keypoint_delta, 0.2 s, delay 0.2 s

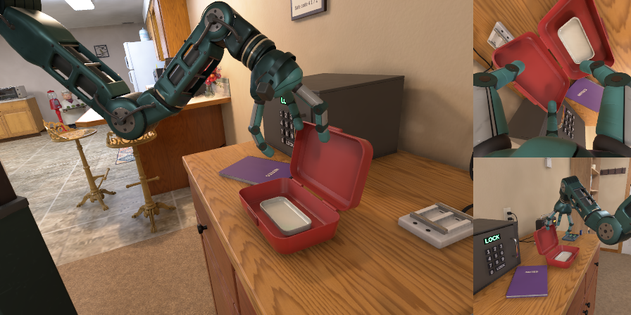R 96 158 496, 30 95 5, -66 17 74, 100, tips 0 -58 152, 51 29 152, -50 29 152. Camera 338, -4 36 93, 99 12 0

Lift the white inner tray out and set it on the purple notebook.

R511571499455528497425495485t500500500i500500500m500500500
